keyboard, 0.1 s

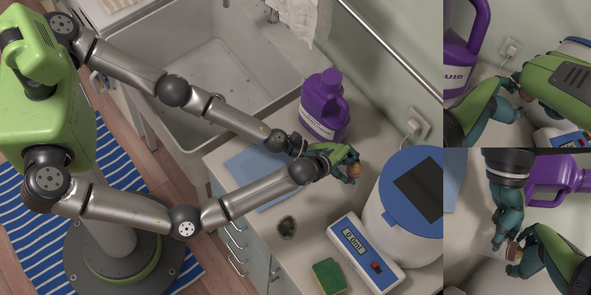R 304 1532 698, 74 65 -18, 23 1 97, 39, tips 15 9 124, 15 83 125, 6 44 72, -10 40 64, -21 39 57. L 287 1571 702, 58 33 -75, -79 0 -61, 43, tips 15 -33 124, 24 -92 125, 6 -90 125, -10 -43 56, -22 -41 51. Camera 2510, -4 89 45, 100 5 0

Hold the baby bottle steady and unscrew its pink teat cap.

R> d1 e5 little 0 0 2 L> x15
